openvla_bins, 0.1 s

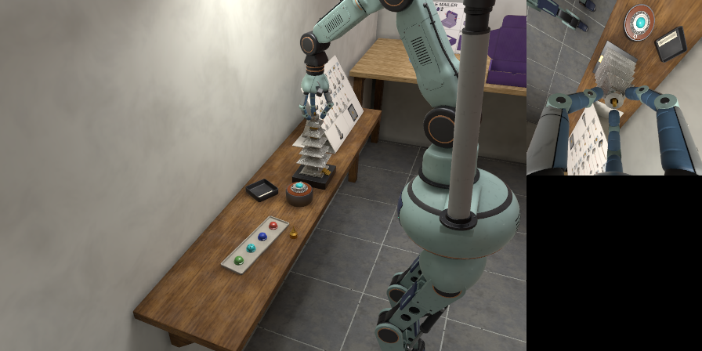R 180 -214 1601, 6 85 53, -90 -19 39, 37, tips 0 -27 146, 23 13 146, -23 13 147. Base. Camera 961, -5 -84 -54

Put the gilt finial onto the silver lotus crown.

126 121 120 128 128 128 68 128 128 128 128 128 128 128 128 128 128 128 128
